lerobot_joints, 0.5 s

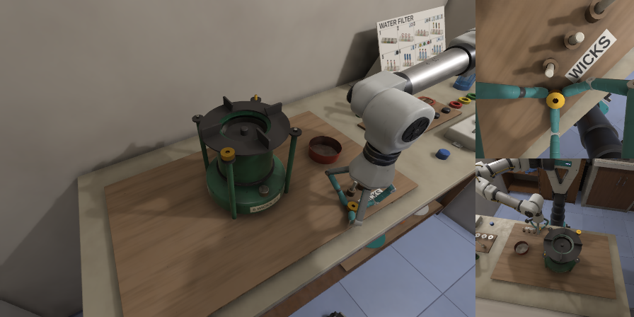R joints 93 47 -106 126 -102 77 72, 351 -118 795, 0 0 -100, -99 -16 0, 24, tips 0 -18 167, 17 9 167, -15 9 167. Torso joints 303. Camera 182 271 1322, 65 -32 -69, -48 -88 -5
{"j1.pos": 92.7, "j2.pos": 46.8, "j3.pos": -106.0, "j4.pos": 126.2, "j5.pos": -101.5, "j6.pos": 76.8, "j7.pos": 71.5, "grip.pos": 14, "thumb_x.pos": 0.0, "thumb_y.pos": -17.8, "thumb_z.pos": 167.2, "index_x.pos": 17.4, "index_y.pos": 9.4, "index_z.pos": 167.2, "middle_x.pos": -15.0, "middle_y.pos": 8.9, "middle_z.pos": 166.9, "t1.pos": 302.7}

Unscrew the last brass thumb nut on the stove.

{"j1.pos": 97.3, "j2.pos": 44.9, "j3.pos": -101.2, "j4.pos": 126.1, "j5.pos": -93.8, "j6.pos": 81.3, "j7.pos": 76.4, "grip.pos": 23, "thumb_x.pos": 0.0, "thumb_y.pos": -25.9, "thumb_z.pos": 167.1, "index_x.pos": 24.1, "index_y.pos": 13.3, "index_z.pos": 167.2, "middle_x.pos": -23.2, "middle_y.pos": 13.6, "middle_z.pos": 167.0, "t1.pos": 302.7}
